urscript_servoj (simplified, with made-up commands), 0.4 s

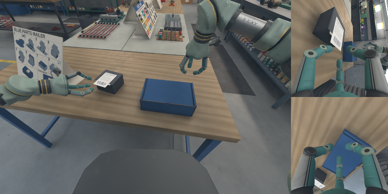R joints 102 34 -86 85 -130 118 19, 590 -207 171, 18 -3 -98, -97 15 -18, 35, tips 0 -26 146, 23 13 146, -22 13 146. L joints 68 72 -77 99 -47 37 -64, 560 281 104, 53 -77 -37, 39 -16 91, 42, tips 0 29 146, 25 -14 147, -25 -15 147. Torso joints 253. Base. Head 0 46. Camera 106 1 489, 69 0 -72, 0 -100 0
right: servoj([1.7808, 0.5949, -1.5041, 1.4760, -2.2695, 2.0635, 0.3401])
right: rq_move(191)
right: set_thumb([0.000, -0.026, 0.146])
right: set_index([0.023, 0.013, 0.146])
right: set_middle([-0.022, 0.013, 0.146])
left: servoj([1.1886, 1.2620, -1.3502, 1.7236, -0.8178, 0.6398, -1.1199])
left: rq_move(179)
left: set_thumb([0.000, 0.029, 0.146])
left: set_index([0.025, -0.014, 0.147])
left: set_middle([-0.025, -0.015, 0.147])
set_torso([0.253])
set_base([0.000, 0.000, 0.0000])
set_head([0.0013, 0.8029])

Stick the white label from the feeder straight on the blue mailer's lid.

right: rq_move(190)
right: set_thumb([0.000, -0.025, 0.146])
left: servoj([1.1270, 1.1977, -1.3469, 1.6860, -0.7985, 0.5841, -1.1587])
left: rq_move(207)
left: set_thumb([0.000, 0.021, 0.146])
left: set_index([0.018, -0.010, 0.147])
left: set_middle([-0.018, -0.010, 0.147])
set_base([0.000, 0.000, 0.0004])
